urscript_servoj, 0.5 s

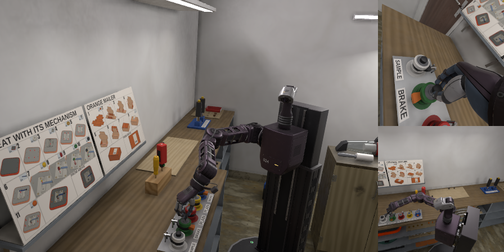R joints 97 8 -107 59 68 -66 75, 668 -14 98, 0 0 -100, 97 -25 0, 15, tips 12 24 105, 21 51 105, 5 53 105, -9 36 47, -18 35 43. Torso joints 558. Base. Camera 1326 761 817, -61 -72 -32, -77 64 4
servoj([1.6871, 0.1387, -1.8683, 1.0335, 1.1800, -1.1537, 1.3041])
rq_move(207)
set_thumb([0.012, 0.024, 0.105])
set_index([0.021, 0.051, 0.105])
set_middle([0.005, 0.053, 0.105])
set_ring([-0.009, 0.036, 0.047])
set_little([-0.018, 0.035, 0.043])
set_torso([0.558])
set_base([0.000, 0.000, 0.0000])

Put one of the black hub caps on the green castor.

servoj([1.6598, 0.1362, -1.8739, 1.0280, 1.1566, -1.1360, 1.3190])
rq_move(253)
set_thumb([0.014, 0.035, 0.102])
set_index([0.019, 0.045, 0.104])
set_middle([0.005, 0.049, 0.103])
set_little([-0.018, 0.034, 0.043])
